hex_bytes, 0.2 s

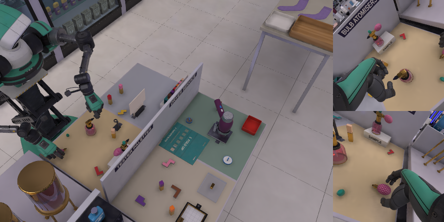R -539 1366 807, 11 97 19, 82 2 -58, 48, tips 15 15 124, 24 78 125, 6 78 125, -10 40 66, -22 39 60. L -364 1265 989, -16 98 8, -70 -17 69, 13, tips 18 -27 106, 17 -67 108, 6 -44 74, -10 -40 66, -21 -39 60. Base. Camera 1397, 3 78 63, 100 -3 0

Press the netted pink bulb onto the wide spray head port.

7F180983F80080080080F800800800800800800800800800800800800800800800800800800800800800DCD800800800800800800800800800800800800800800800800800800
